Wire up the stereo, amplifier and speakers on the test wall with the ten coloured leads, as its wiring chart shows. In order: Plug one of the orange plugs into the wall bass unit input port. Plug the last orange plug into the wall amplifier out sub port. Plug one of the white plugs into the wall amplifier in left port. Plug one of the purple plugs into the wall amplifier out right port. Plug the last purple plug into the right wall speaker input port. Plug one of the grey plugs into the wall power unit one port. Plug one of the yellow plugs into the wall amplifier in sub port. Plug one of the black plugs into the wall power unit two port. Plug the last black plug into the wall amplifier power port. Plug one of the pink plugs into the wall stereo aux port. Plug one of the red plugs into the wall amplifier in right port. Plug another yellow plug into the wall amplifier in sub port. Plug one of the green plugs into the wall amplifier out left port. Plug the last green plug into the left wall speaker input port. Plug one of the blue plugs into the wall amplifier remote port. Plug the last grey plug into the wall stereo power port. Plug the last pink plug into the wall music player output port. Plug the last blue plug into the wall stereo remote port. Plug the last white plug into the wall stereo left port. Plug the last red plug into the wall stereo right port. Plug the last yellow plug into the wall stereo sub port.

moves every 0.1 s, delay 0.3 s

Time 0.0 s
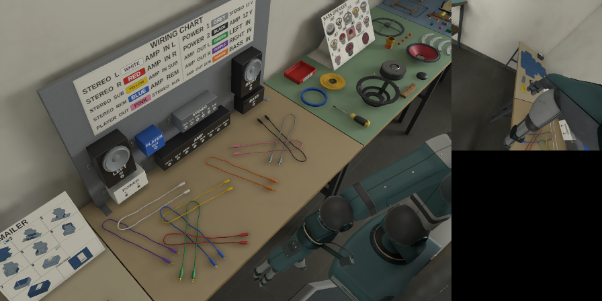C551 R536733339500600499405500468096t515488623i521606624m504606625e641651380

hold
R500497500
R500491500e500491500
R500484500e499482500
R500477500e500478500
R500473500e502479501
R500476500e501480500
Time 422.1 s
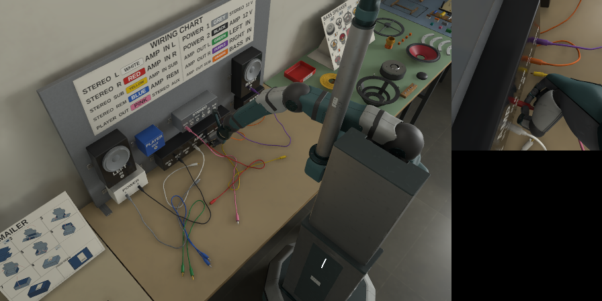C551 R476823523417556495547575546000t518535606i519556608m507544567e559710476

R500499503
R499499504
R497500503
R496500501
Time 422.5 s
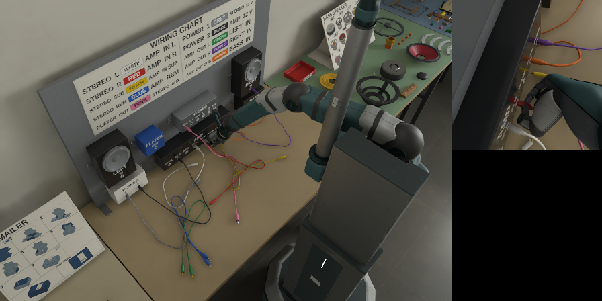C551 R476823523417556494547575547000t518535606i519556608m507544564e559710477

R495499501
R494498501
R494496502
R495495503
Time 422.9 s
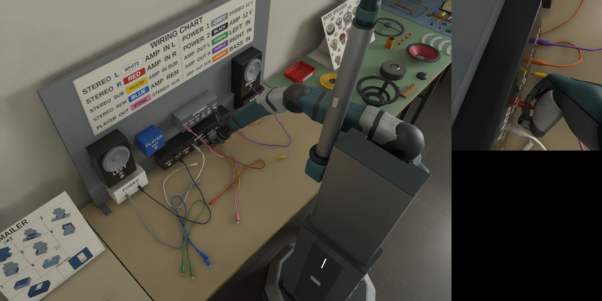C551 R476823524417556495547575547000t516535606i519556608m507544563e559711477

R496496504
R497497504
R497498504
R496499504
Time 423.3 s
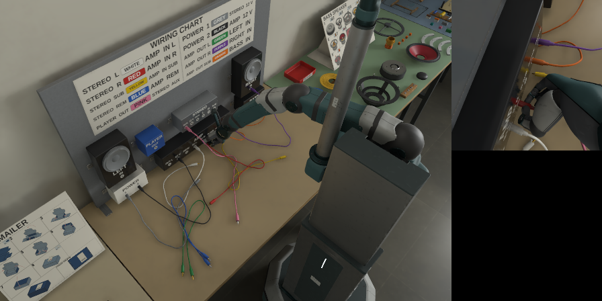C551 R475823524417556494548575547000t516536606i519556608m507544563e559711477

R495499503
R494499502
R494498502t505519488m500501500
R495497503
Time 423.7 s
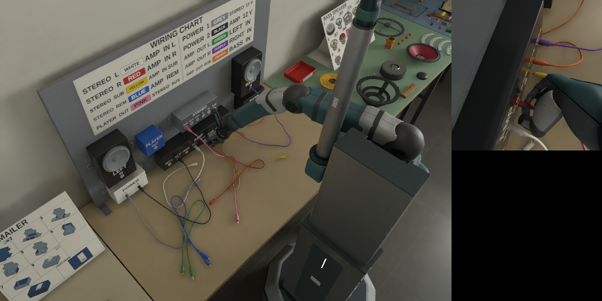C551 R475823524417556495547575547000t516536606i519556608m507544563e559711477

hold
hold
R498498501t505516491i504483488
R500499500t504514492i503484490
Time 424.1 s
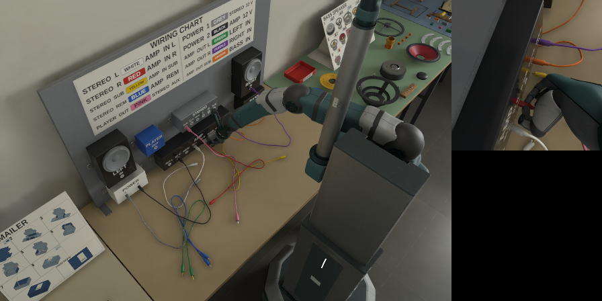C551 R475823524417556494547575547000t516536605i519556608m507545563e559711477

R501499499t504513493i503486491
R500499499500500500500t503512493
R500499500t503512494i503487492
Rt502509496i502490494
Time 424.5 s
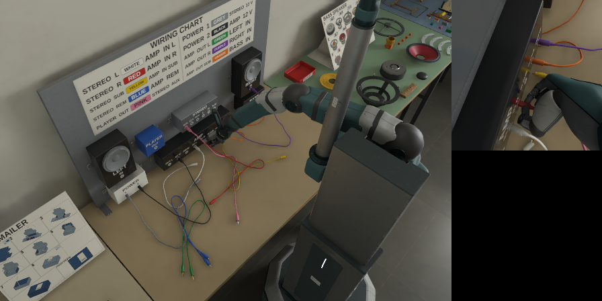C551 R475823524417556495547575547000t517535606i519556608m507545563e559711477

Rt501503498i501496498
Rt500499500i500501500
Rt500496501i500503500
Rt500495501i500505500
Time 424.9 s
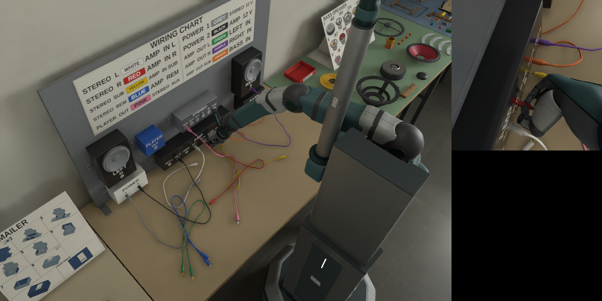C551 R476823524417556495547575547000t518535606i519556608m507545563e559710477

Rt499492501i499509499m500499505
Rt500497499m500500506
Rt500499500i499504500m499500506
R502500499m499500506
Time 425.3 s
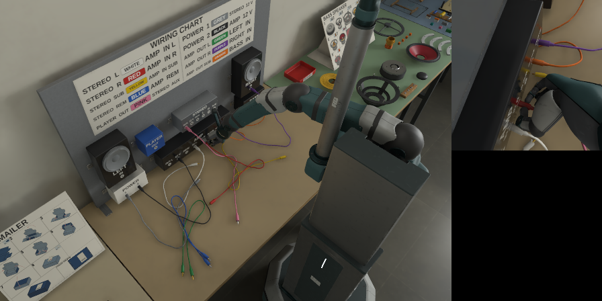C551 R475823524417556495547575547007t518531607i519560608m507545563e559710477

R507498497t500501500i500499500
R513495495m500499504
R519491493500501500500m500500502
R523489493m500500501
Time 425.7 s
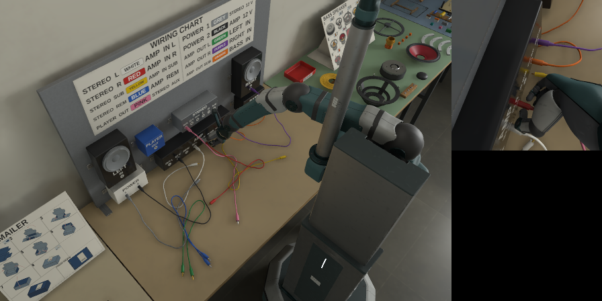C551 R476823524417556495547575547012t518528607i518566608m506544571e559710477

R523489494500501500500
R519491495500501500500
R511495497
hold
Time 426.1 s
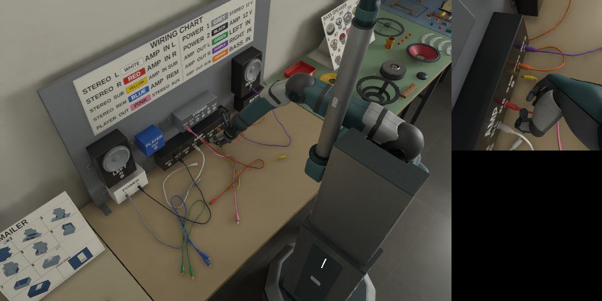C551 R485819521417556496548575547010t518529606i518565608m506544574e560701477

hold
hold
R508491502500502500500
R517483505500503500500
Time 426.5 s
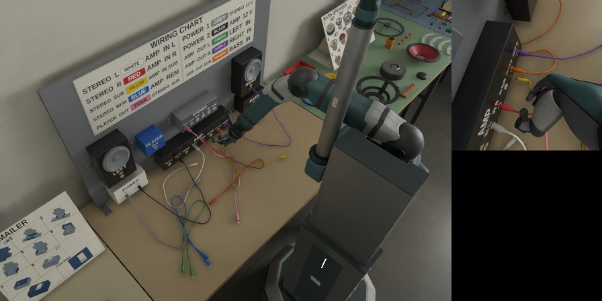C551 R489817520417555496548575546010t518529606i518565608m506544574e561695477

R523476506500503500500
R528472507500504500500
R533467509500505500500
R537462511500506499500
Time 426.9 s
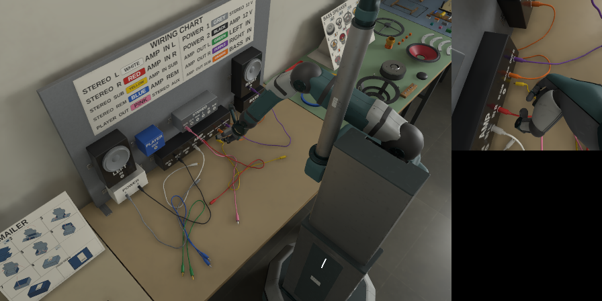C551 R494812522417555499549575545010t518529606i518565608m506544574e563691478

R539460512500506499500
R539460511500506500500
R537462510500506500500
R535465510499506499500
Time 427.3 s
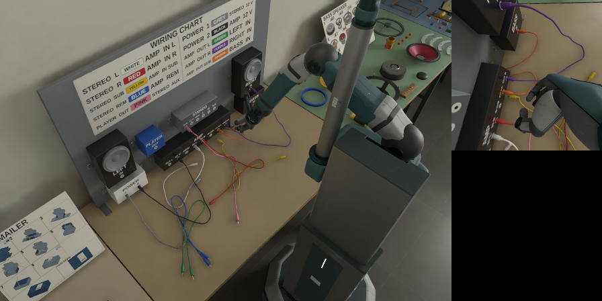C551 R509797526417555505552575541010t518529606i518565608m506544574e572674479

R531469509499506499500
R527473508500505500500
R523477507500504500500
R519481506500503500500
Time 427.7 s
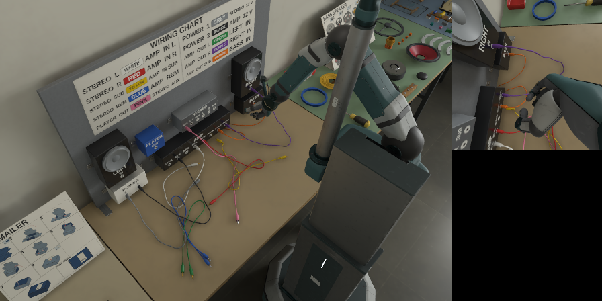C551 R524781530418556513556575535010t518529606i518565608m506544574e584658477

R511489504500502500500
hold
R500499500
hold
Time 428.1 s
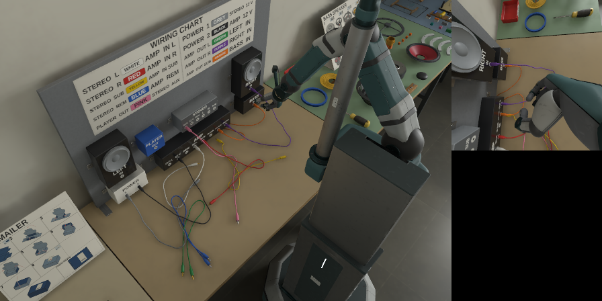C551 R534771533419556518558575532010t518529606i518565608m506544574e592650474

B501500500
B510500500
B525500500
B539500499
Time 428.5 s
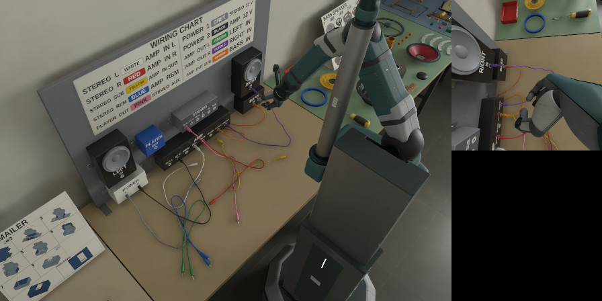C551 R534771533419556518558575532010t518529606i518565608m506544574e593649474

B547500498
R501500501 B547500499
B539500499
B524500499
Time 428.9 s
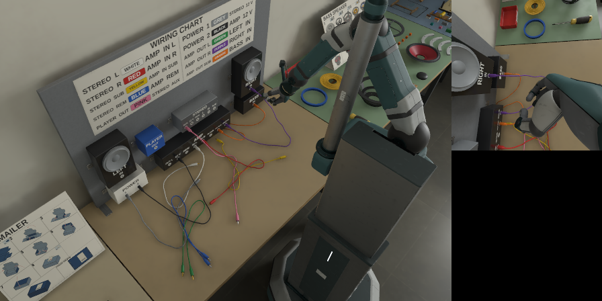C551 R543771542419556518558575532010t518529606i518565608m506544574e600649480

B509500502
B500500513
B499500529
R500500500 B500500544
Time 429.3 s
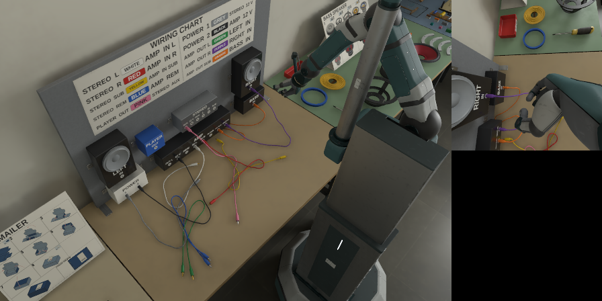C551 R554771553419556518558575532010t518529606i518565608m506544574e612649492

R500500500 B500500556
B500500565
B500500569
B500500568
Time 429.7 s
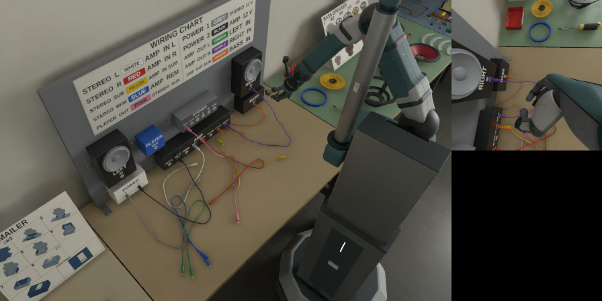C551 R542771543417556510555575537010t518529606i518565608m506544574e608649490

B500500564
B500500555
B499500543
B499500529
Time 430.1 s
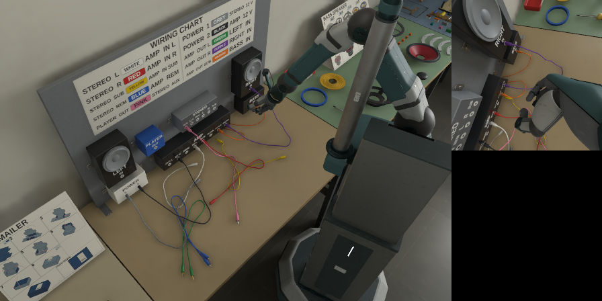C551 R523771521417556493546575548010t518529606i518565608m506544574e598649483

R501500501 B500500513
hold
R501500501
hold
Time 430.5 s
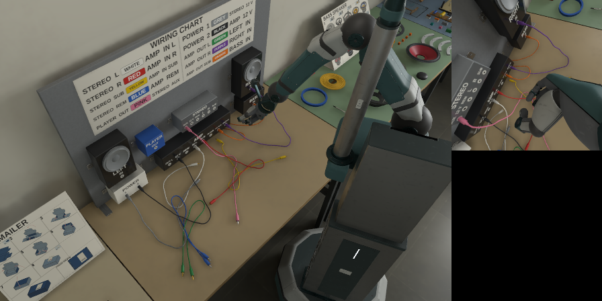C551 R514771506419556483540575553010t518529606i518565608m506544574e593649476

hold
hold
hold
R501501501501496498500
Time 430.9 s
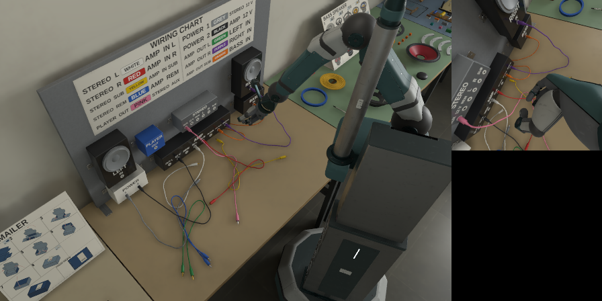C551 R514771507419556483540575553010t518529606i518565608m506544574e592649476

R502503501503491495500
R503504501504487493500
R504504502505484492500
R504505502505481490500
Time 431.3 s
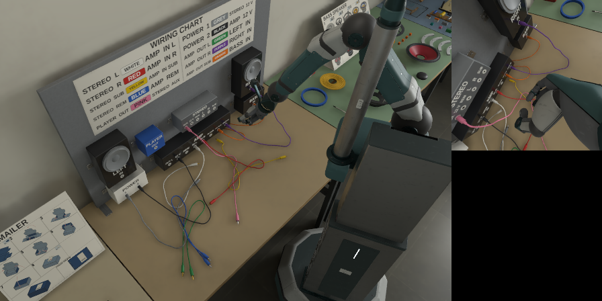C551 R515772507421558481540573556010t518529606i518565608m506544574e592649477

R505507502505478489500
R505507502504476489500
R504507502504475489500
R504507502503475489500
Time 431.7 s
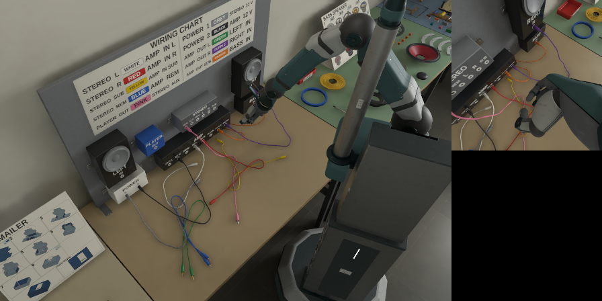C551 R517774507436569466532564570010t518529606i518565608m506544574e592650478

R504508502502475489500
R504508502501474490500
R504508501501474491500
R504508501500474491500
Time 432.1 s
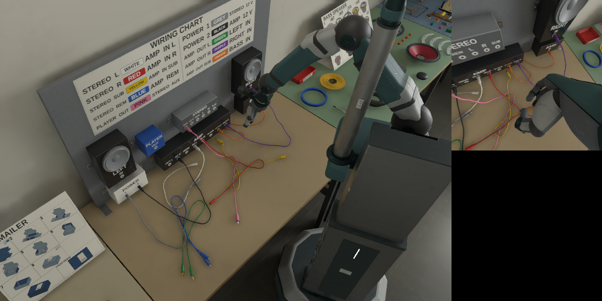C551 R520778508465580451513556582010t518529606i518565608m506544574e590654481

R504508501499473491500
R504508500498473492500
R504508500498474493500
R504509500497474493500
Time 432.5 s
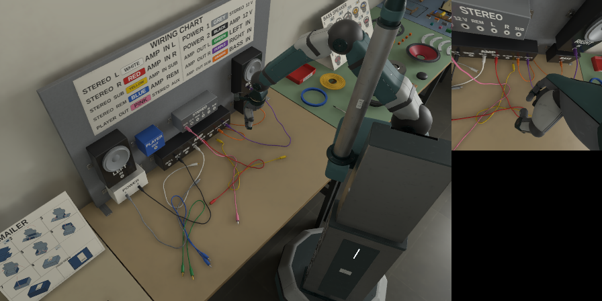C551 R523782508498583444487555582010t518529606i518565608m506544574e586659484

R504509500496473493500
R504509499495473493500
R504509499495474494500
R504509499494474495500
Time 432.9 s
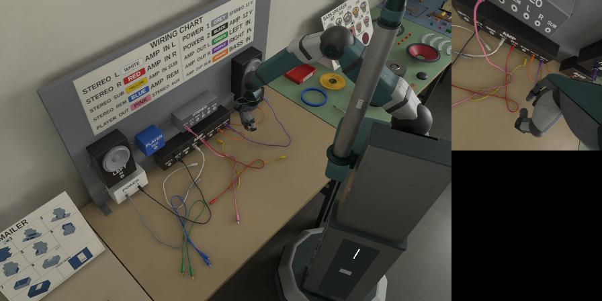C551 R526786508530579447463561569010t518529606i518565608m506544574e582665487

R504508499494473495500
R505508499493473495500
R506509499492474495500
R506509499492474496500
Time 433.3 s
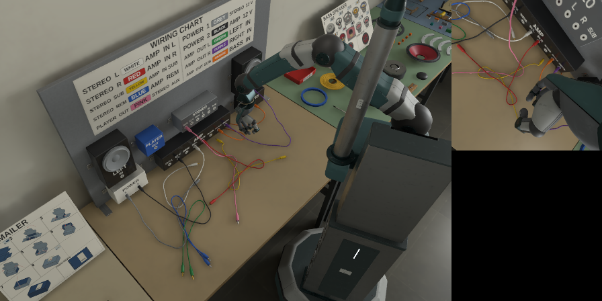C551 R529789508557571458445571545010t518529606i518565608m506544574e577673488

R505509499491474496500
R505509498490474496500
R506509498490475497500
R507508498489475497500
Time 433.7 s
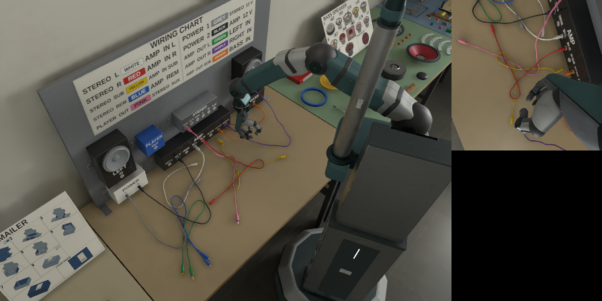C551 R531793508574563477438578512010t518529606i518565608m506544574e574681489

R507508498488475497500
R507508498488476497500
R507508498487476498500
R507508498487476498500
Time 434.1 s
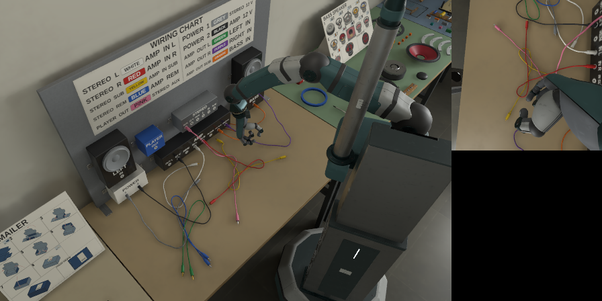C551 R534796508583556499445580475010t518529606i518565608m506544574e571689489

R507508498486476498500
R508507499485476498500
R508507499485477498500
R508508499484478499500
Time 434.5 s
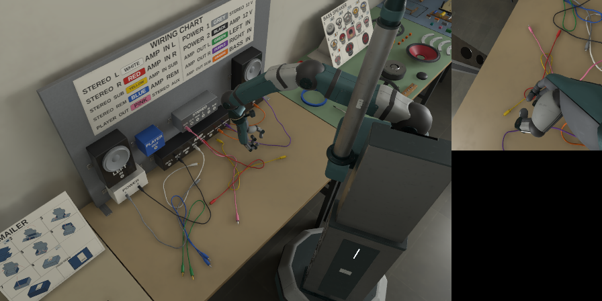C551 R537800508581556519463573443010t518529606i518565608m506544574e568696488

R507507499483478499500
R508507499483478499500
R508507499482479499500
R509507500482480499500
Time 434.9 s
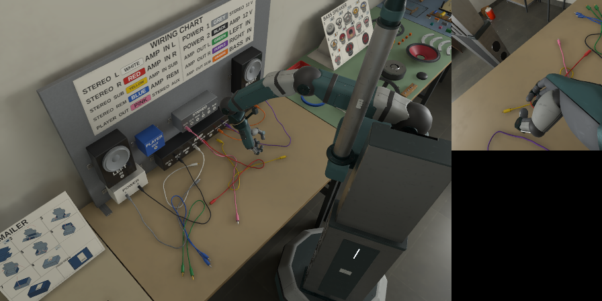C551 R541803509573560532489556418010t518529606i518565608m506544574e567702488

R508507500481481500500
R508507500482482500500
R507507500482484500500
R508509501484486500500
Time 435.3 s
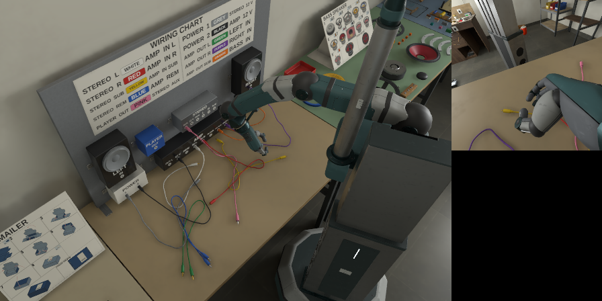C551 R544807509563569536518532407010t518529606i518565608m506544574e567708488

R509513501486489501500
R511519501491494501500
R512524500496498500500
R510523500
